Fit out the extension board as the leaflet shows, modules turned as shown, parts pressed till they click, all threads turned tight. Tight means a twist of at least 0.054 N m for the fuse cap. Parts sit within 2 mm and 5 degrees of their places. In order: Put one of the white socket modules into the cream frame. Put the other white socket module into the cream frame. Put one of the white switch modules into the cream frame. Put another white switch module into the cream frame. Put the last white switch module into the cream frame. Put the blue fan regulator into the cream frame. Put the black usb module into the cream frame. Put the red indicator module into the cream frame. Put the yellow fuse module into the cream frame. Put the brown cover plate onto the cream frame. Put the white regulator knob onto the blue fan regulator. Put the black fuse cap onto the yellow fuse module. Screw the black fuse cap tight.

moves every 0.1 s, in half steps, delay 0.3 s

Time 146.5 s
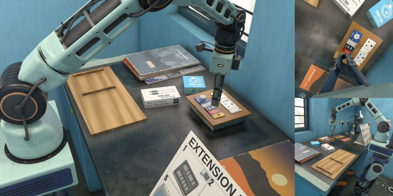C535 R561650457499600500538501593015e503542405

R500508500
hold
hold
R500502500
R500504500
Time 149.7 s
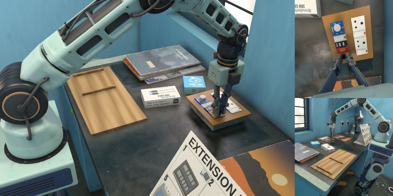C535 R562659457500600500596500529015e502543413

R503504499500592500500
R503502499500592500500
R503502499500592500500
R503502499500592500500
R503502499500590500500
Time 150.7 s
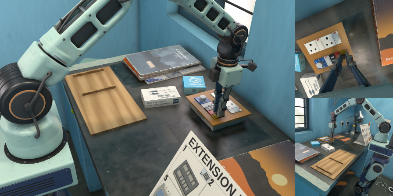C535 R562659457500600500514501401015e495542426

R503502499498592499500
R503502499498590499500
R503504499500590500500
R503504499501590498500
R503504499498592499500
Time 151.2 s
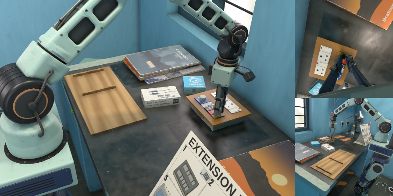C535 R562659457499600500441500419015e492543432

R503504499498594499500
R503504499498582499500
R501502498499558497500
R501502498499532497500
hold
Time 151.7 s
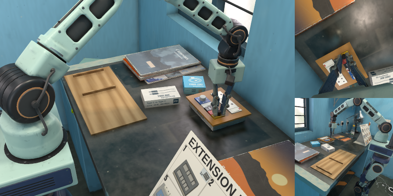C535 R562659457499600500400499500015e489546439

R503502499500502500500
R503502499500500500500
hold
R500500500500500500500
hold
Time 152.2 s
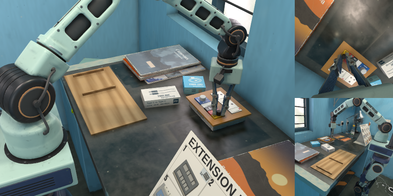C535 R562659457500600500402500521015e488546440

hold
hold
R500500500500498500510
hold
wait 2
R500500500500496500500
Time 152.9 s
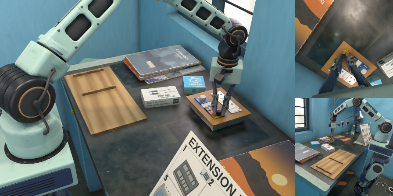C535 R562659457499600500402499522017e488546440

R501502498498486499500
R501502498498468499500
R500502500500438500500
R501500498500412500500
R501498498500400500500
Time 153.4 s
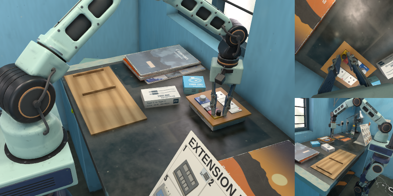C535 R562659457500600500401500513025e488546440

R498498499500398500500
R500500500500396500500
R500500500500396500500
R500500500500396500500
R500500500500396500500
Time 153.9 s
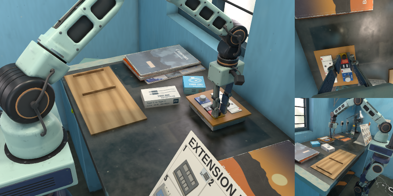C535 R562659457500600500425500434025e492543433

R500498500500396500500
R500498500500396500500
R500498500499396502500
R500500500499396502500
R500500500500396500500
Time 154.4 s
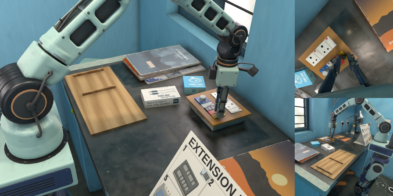C535 R562659457500600500503500400025e495542426

R500500500500396500500
R500500500500398500500
R500502500500396500500
R498502499500396500500
R498500499500396500500
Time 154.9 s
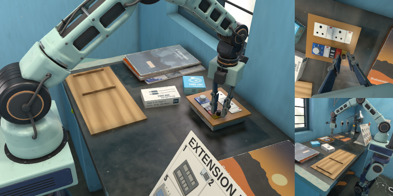C535 R562659457500600500585500448025e499542419

R500500500500396500500
R500500500500398500500
R500500500500400500500
R500500500500410500500
R500500500500436500500
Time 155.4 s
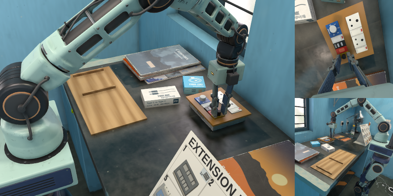C535 R562659457500600500591500542025e503543411

R500500500500464500500
R500500500500486500500
hold
hold
R500500500500500500484
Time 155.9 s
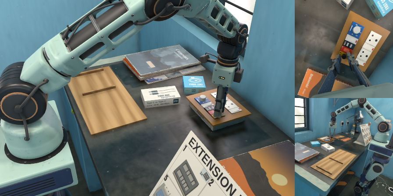C535 R562659457500600500543500590025e506545406

hold
R501500503
hold
hold
R500502500
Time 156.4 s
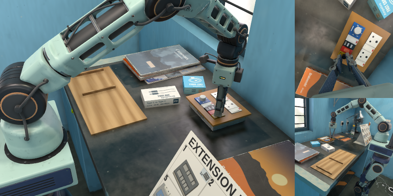C535 R563659457500600500542500591015e506545406

R500504500
R500504500500500500504
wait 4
R499504502502504501500
R499504502502514501500
R500504500500532500500
R500504500500560500500
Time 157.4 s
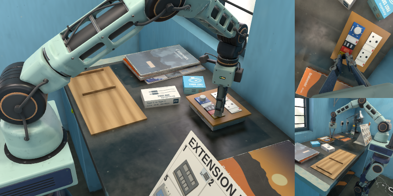C535 R562659457500600500542500591015e506545406

R500504500500584500500
R500502500500594500500
R502504501500596500500
R502504501500596500500
R502504501500596500500
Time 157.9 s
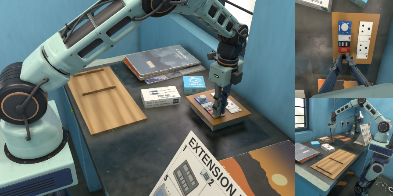C535 R562659457500600500581500558015e504544409

R502504501500596500500
R502502501500596500500
R502504501498596499500
R502504501498596499500
R502502501500596500500
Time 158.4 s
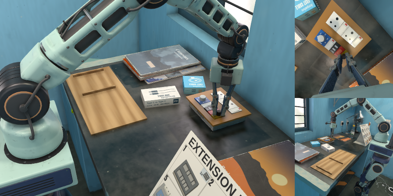C535 R562659457499600500596501473015e501542416

R503502499500594500500
R503502499500594500500
R503504499498594499500
R503504499498596499500
R503504499501596498500
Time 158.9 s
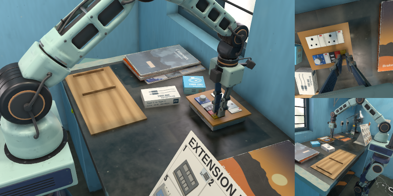C535 R562659457499600500540500408015e497542423

R503502499501596498500
R503504499500596500500
R503504499498594499500
R503504499498594499500
R503504499500596500500
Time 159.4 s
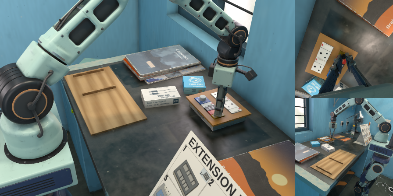C535 R562659457499600500445500416015e493543431

R503504499500596500500
R503504499498594499500
R503504499498586499500
R503504499500562500500
R503504499500536500500
